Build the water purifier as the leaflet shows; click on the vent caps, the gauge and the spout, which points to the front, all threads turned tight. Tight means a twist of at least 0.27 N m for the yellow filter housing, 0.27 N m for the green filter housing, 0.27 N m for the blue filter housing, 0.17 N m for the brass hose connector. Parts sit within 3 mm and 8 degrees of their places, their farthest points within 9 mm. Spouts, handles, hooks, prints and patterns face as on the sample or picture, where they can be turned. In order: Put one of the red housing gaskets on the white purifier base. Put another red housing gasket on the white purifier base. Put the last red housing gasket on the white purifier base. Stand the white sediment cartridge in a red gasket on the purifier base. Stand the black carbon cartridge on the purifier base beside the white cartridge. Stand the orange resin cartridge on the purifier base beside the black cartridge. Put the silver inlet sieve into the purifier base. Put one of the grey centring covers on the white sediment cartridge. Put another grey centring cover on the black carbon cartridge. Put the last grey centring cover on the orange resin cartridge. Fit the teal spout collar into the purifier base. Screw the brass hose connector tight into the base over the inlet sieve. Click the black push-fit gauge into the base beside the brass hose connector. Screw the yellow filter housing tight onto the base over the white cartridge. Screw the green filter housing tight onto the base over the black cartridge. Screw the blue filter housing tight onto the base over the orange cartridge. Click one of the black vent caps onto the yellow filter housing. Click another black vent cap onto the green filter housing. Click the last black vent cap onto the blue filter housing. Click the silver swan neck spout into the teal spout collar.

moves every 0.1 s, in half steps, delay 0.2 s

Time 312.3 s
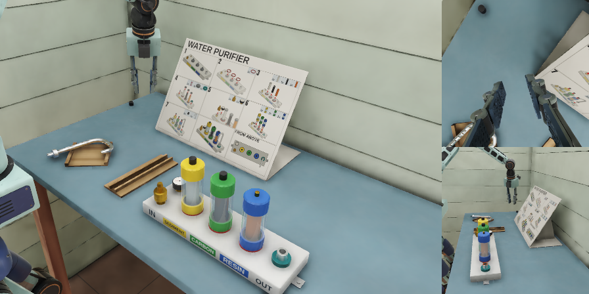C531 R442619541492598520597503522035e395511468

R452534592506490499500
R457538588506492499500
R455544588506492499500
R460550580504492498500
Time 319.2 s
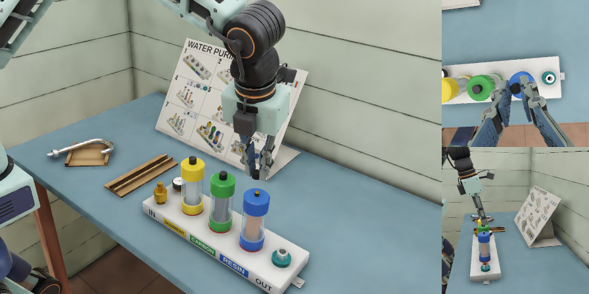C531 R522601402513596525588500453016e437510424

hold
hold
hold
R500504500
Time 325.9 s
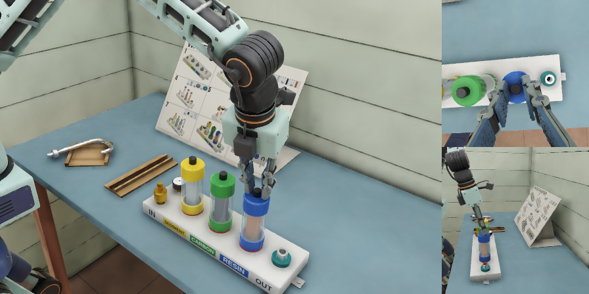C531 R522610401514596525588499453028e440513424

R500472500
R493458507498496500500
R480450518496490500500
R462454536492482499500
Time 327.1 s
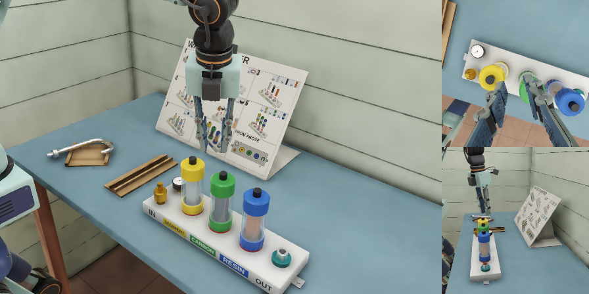C531 R496600427501599511600499502029e414499432

R426528571490438515500
R428532571492436517500
R427532569492436519500
R429532569494436521500
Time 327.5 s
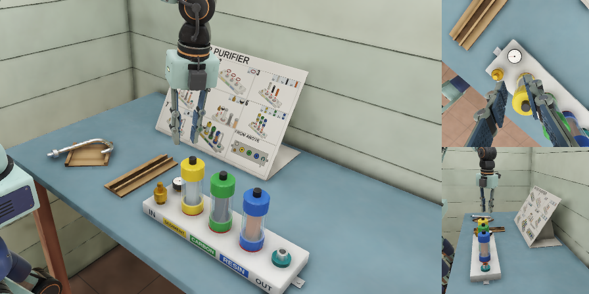C531 R483605441490600501591508540029e410498436

R429532569498436524500
R427534569500434524500
R427534567502436524500e501522544
R425532567503438526500
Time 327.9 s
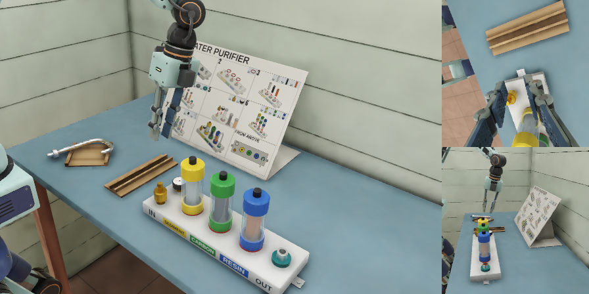C531 R465613458476596487553524581029e410501445

R425530567505440529500
R425530565505442529500
R421528566507446529500
R421526564507450527500
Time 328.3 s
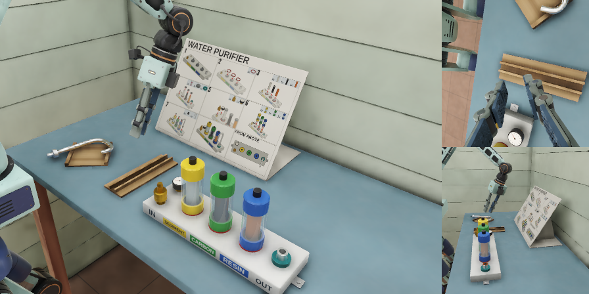C531 R448620473466591474504529596029e411507455

R419524562509452527500e496528542
R417520560509458527500e494528542
R414520557509460527500
R416522556507464525500
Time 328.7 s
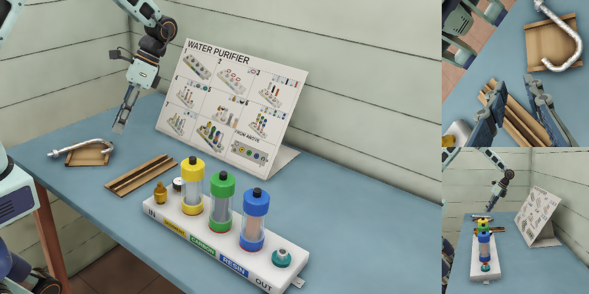C531 R431626487460585465463520591029e410513464

R414524555508470523500
R423532546506476519500
R438544536507482515500
R459548524505488511500
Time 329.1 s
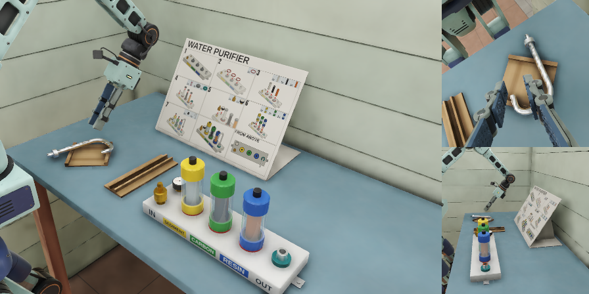C531 R412631500456579458438507578029e409520472

R483540508503496506500e521526512
R498528502
R502514500
R500502500500500500500
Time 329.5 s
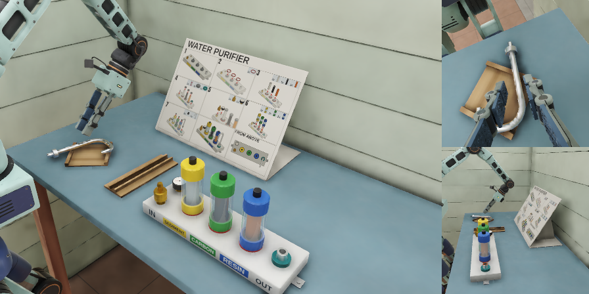C531 R405639504454577456431501573029e411526476

hold
hold
R498508500
R498518500502502500500e516508498
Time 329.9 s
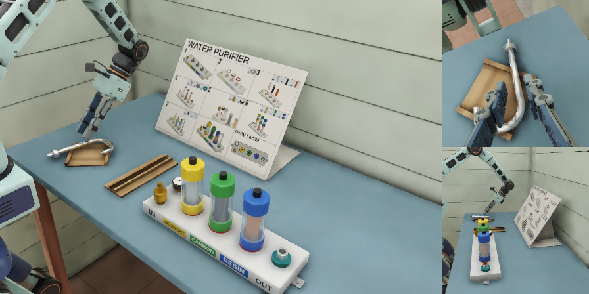C531 R405641504454577456432501573029e412527476

R498530500e526516499
R502536498
R500530500
R498518500
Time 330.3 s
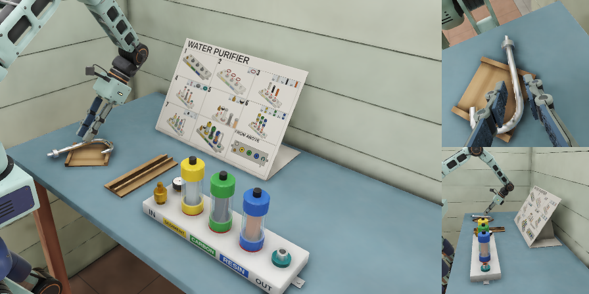C531 R405645504453577457432500573029e415529476

R500508500
hold
hold
R500500500500500500471
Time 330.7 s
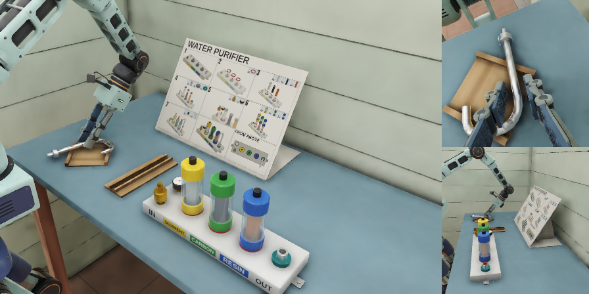C531 R405650504453577457432500573029e417532478

hold
hold
hold
hold
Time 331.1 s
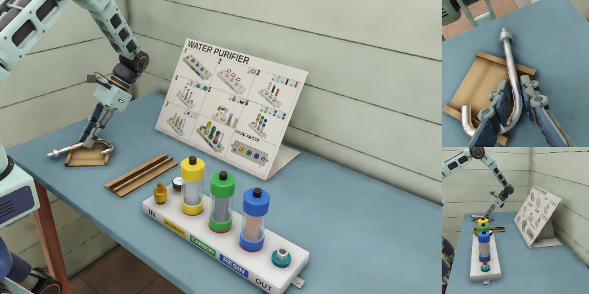C531 R405650504453577457432500573012e417532478

hold
hold
hold
R500480500
R502456498498500498500
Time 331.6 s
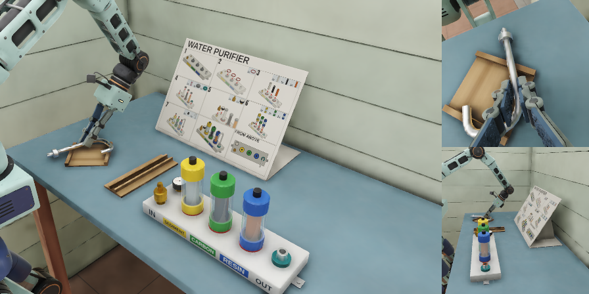C531 R405650504453577457432500573011e417532478

R507428495497502494500
R513412487495504489500
R527404477495506485500
R538404468494508483500
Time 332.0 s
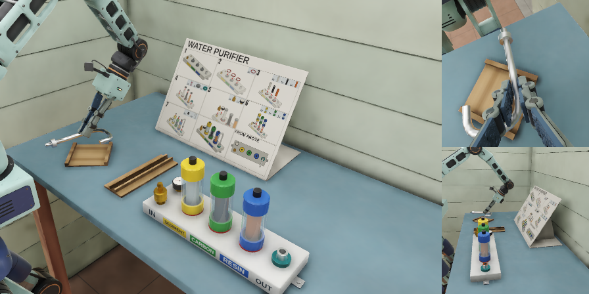C531 R406638503455578457433503574011e415526474

R548412459490510479500
R557422454490510477500e472452455
R566428446491512475500e472456455
R568434443491512471500
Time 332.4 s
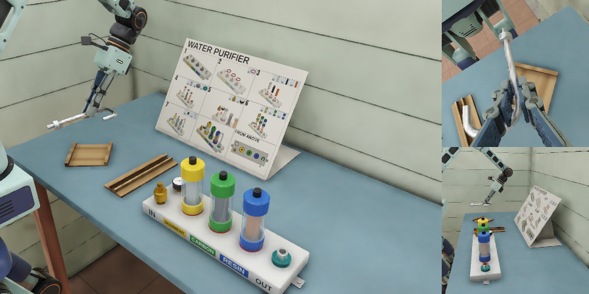C531 R414618495464582456440516578011e409512463

R570442441491514469500
R573446439491514467500
R577450436492516465500
R579456434492516465500
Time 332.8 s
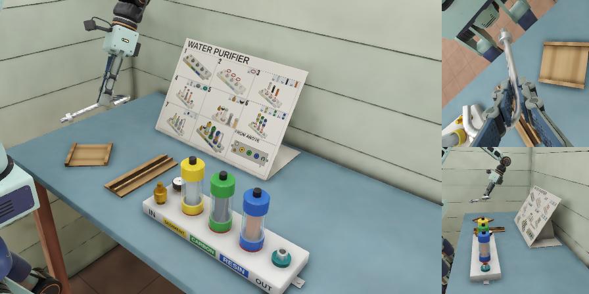C531 R432603481480587454456534583011e402501449

R579462434494518463500
R581464434496518461500
R581466434496518461500
R583470432498518460500
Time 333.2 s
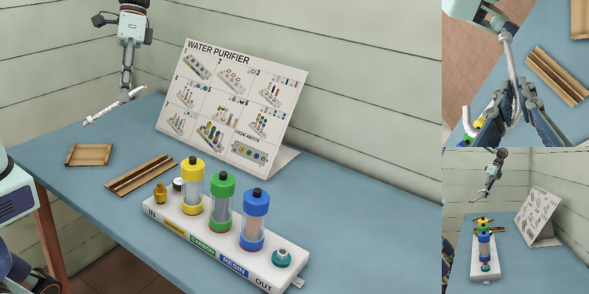C531 R447595467495588452476545586011e399497441

R583474432500518460500
R586474430500518460500
R586476430502518460500
R583480432504518462500
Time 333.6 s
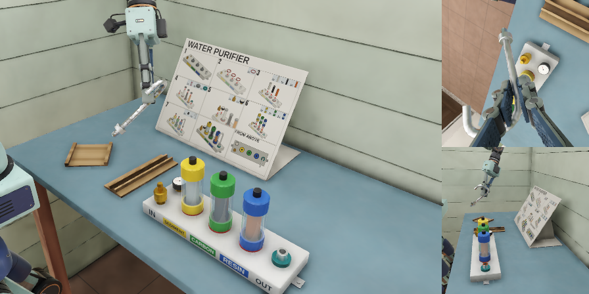C531 R465588452514586451503549587011e396493433

R584480430506518460500
R586482430506516462500
R583480432506514464500
R583480432508514465500
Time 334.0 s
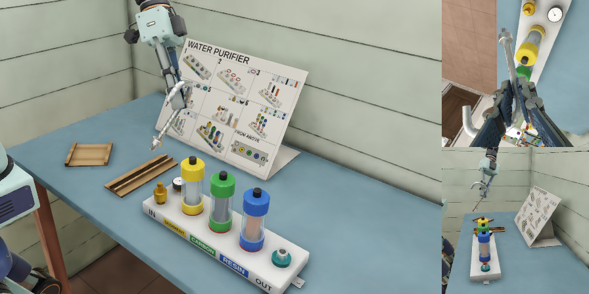C531 R483583436531582451529541586011e395492427

R584480430509514467500
R584478430509512469500
R588478431509512469500
R585482432509510471500
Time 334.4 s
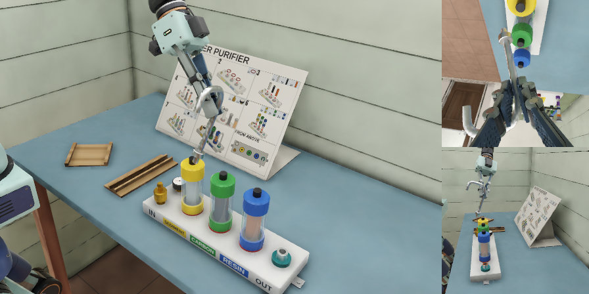C531 R501579421545575451547527584011e395491424

R585490432509508475500
R583504432508508477500
R577530436508506479500e551520531
R570556445506504483500e560528540
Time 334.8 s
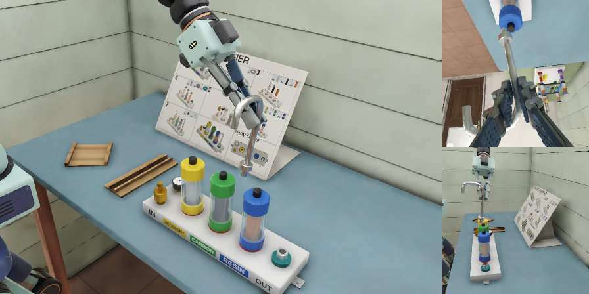C531 R519575405555569452557511581011e400492424

R552580461505502486500
R535596473503502490500
R520600484
R511596495
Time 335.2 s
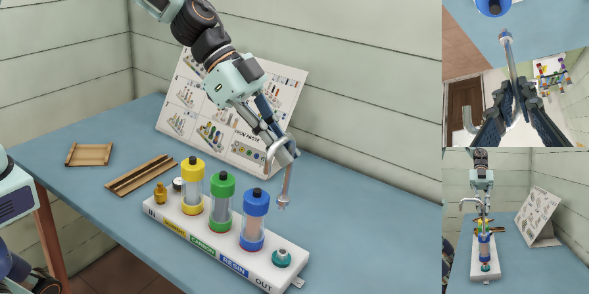C531 R532589394561564453561500579011e413498431

R504572500
R500550502
R498524502
hold
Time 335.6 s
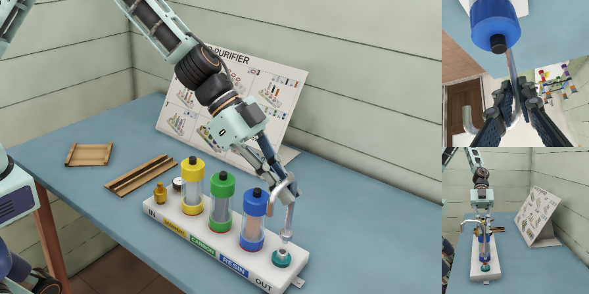C531 R535607392562563453561499579011e425510446

hold
hold
R500502500500502500500
R500504500
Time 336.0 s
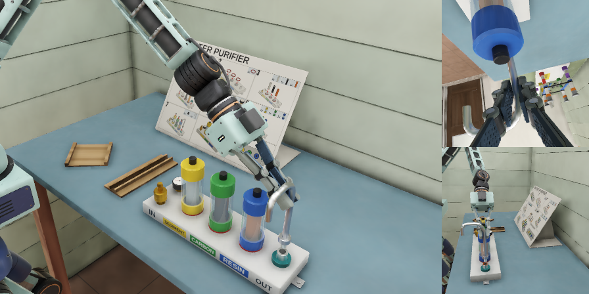C531 R534608392562563453561499579011e425510447

R500506498
R500506500
R500510500
R500512500
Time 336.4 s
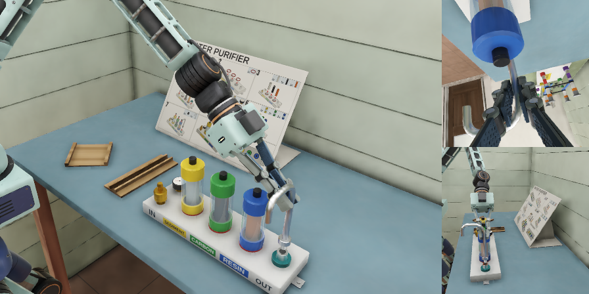C531 R534609392561563453562499579011e426511447

R500514500
R500514500
R500508500
hold
